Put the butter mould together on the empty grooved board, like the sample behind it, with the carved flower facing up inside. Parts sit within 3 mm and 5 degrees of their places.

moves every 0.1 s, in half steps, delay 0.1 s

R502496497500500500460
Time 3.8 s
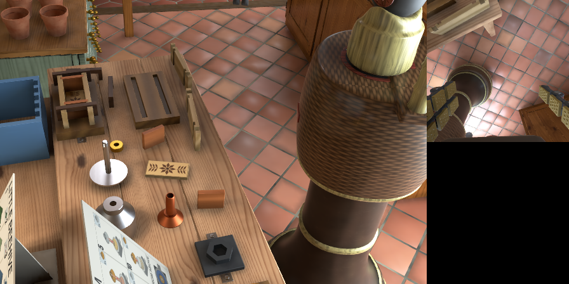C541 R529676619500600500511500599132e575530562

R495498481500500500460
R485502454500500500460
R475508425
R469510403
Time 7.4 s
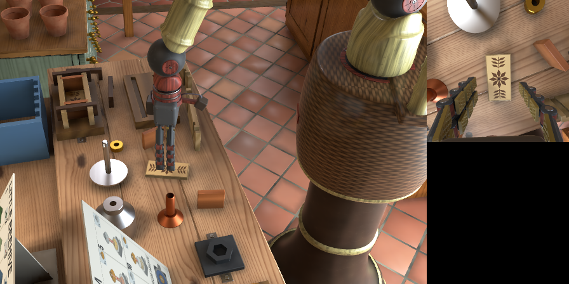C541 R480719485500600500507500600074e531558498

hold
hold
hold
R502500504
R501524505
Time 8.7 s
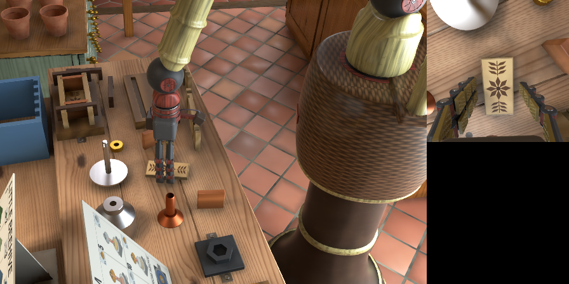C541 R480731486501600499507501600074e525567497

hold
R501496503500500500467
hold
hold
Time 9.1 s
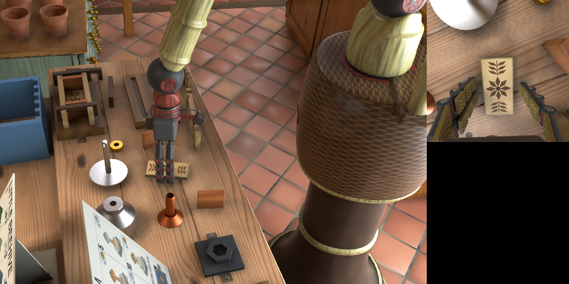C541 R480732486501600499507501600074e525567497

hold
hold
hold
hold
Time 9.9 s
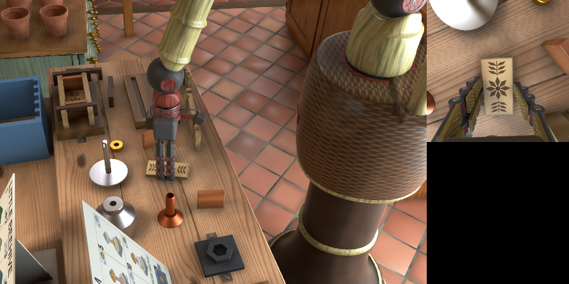C541 R480731486501600500507500600053e525567498

R502458504500510500500
R498432515500520500500
R497416533500530500500
R491420550500536500500
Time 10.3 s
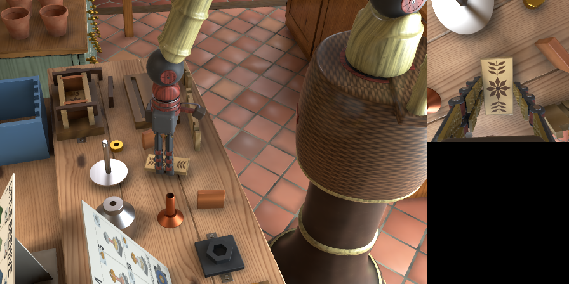C541 R480725487500600500514500599053e528562499

R485432568500538500500
R482450582501540498500
R479464590501540498500
R478476592501538498500
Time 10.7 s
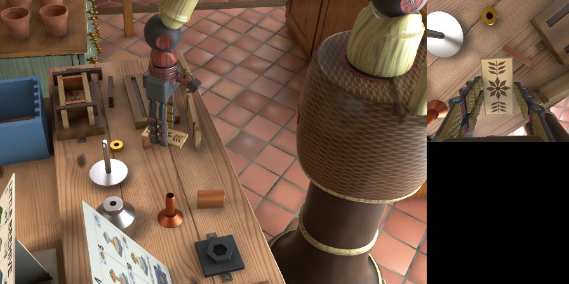C541 R476710502500600499543501590053e533552511

R479484594502538501500
R478492596502538501500
R482500596502538501500
R481504595502538501500
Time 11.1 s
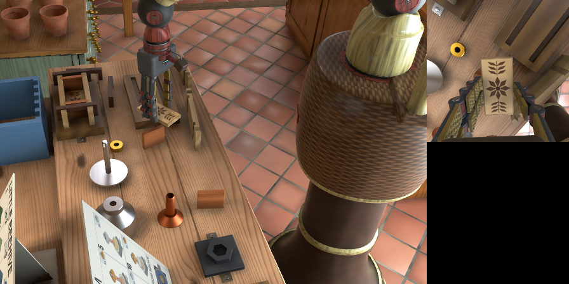C541 R472708518500600499563501578053e532551519

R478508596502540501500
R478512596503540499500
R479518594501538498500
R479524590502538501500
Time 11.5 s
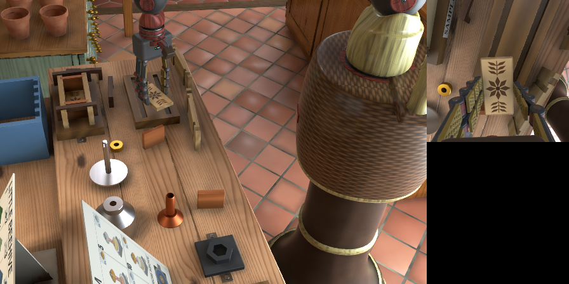C541 R467710538501600499582500557053e529555530

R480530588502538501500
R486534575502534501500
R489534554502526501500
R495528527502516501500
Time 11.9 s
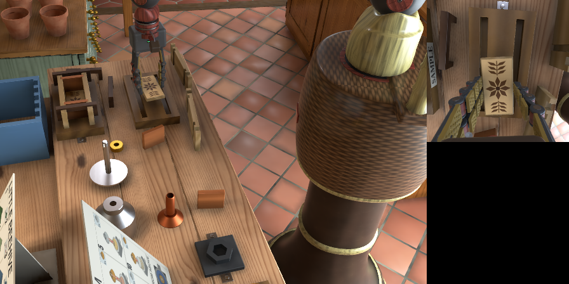C541 R463717555501600499594499534053e525563540

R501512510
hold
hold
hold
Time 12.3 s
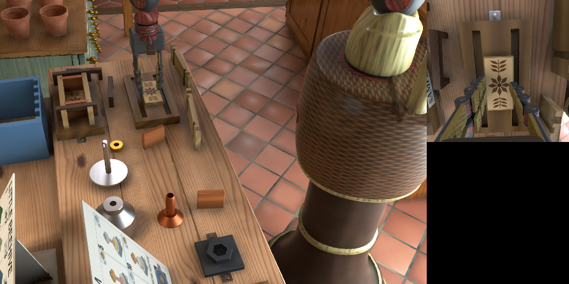C541 R462721559501600500596499527041e523566542

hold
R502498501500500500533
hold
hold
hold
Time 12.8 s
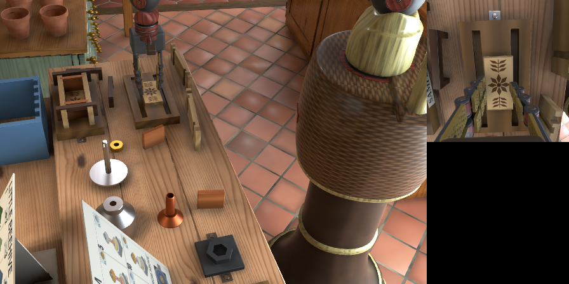C541 R462721559501600500596499527041e523566542

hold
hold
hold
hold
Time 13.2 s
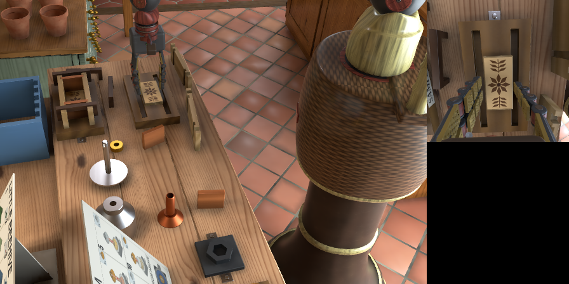C541 R462721559501600500596499527065e523566542

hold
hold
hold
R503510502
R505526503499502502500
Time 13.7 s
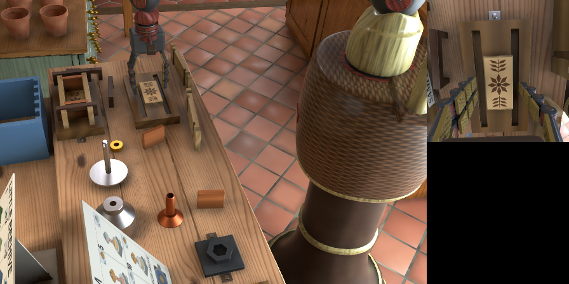C541 R462721559501600500596499527074e523567543

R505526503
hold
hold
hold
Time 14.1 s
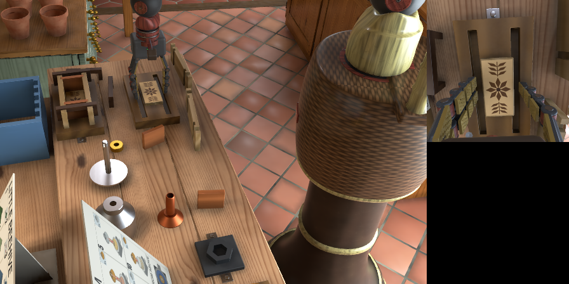C541 R463725560500600499596500526074e522569543

hold
hold
R502498501500500500467
hold
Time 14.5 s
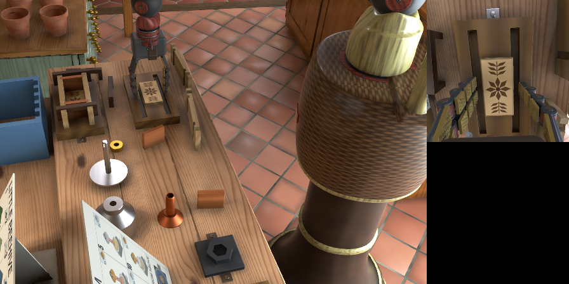C541 R463725560500600499596500526074e522569543

hold
R503496499
hold
hold
